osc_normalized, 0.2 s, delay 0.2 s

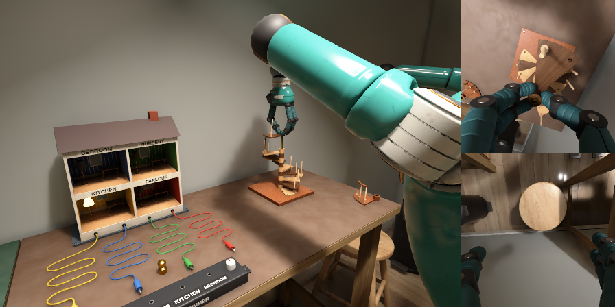R 498 -453 958, 0 0 -100, 0 100 0, 126, tips 0 -75 146, 12 74 147, -12 74 147. L 563 38 1007, -4 -3 -100, 96 28 -5, 6, tips 0 11 145, 12 -11 146, -12 -14 146. Base. Camera -67 642 1183, 81 -51 -29, -54 -84 -2

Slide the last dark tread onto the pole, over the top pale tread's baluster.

[0.000, 0.000, 0.000, 0.000, 0.000, 0.000, -1.00, 0.000, 0.000, 0.000, 0.000, 0.000, 0.000, 0.000, 0.000, 0.000, 0.000, 0.002, -0.004, 0.001, 0.002, -0.068, 1.00, 0.000, 0.000, 0.000, 0.000, 0.000, 0.000, 0.000, 0.000, 0.000, 0.000, 0.000, 0.000]
